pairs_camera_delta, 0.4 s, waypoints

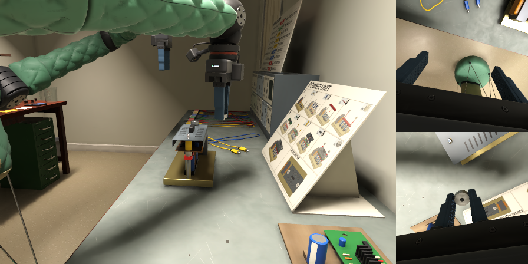R 55 -45 619, -1 97 24, 37 -22 90, 24. L -128 -248 1001, -1 97 24, -4 24 -97, 110. Camera 1107, 1 -97 -24

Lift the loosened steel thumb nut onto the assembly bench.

R: position x=+54 y=+74 z=-3 rotation rx=-0.4 ry=+41.6 rz=+9.9 grip=-3 | L: position x=+0 y=+0 z=+0 rotation rx=+0.0 ry=+0.0 rz=+0.0
